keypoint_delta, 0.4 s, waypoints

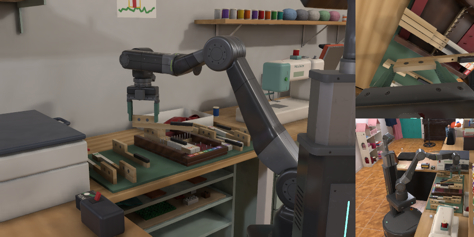R -129 330 1358, 0 100 -1, 97 0 -24, 89. Base. Camera 469, 0 24 97, 100 0 0

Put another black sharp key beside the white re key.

R509508549536500542463499460 B500500500
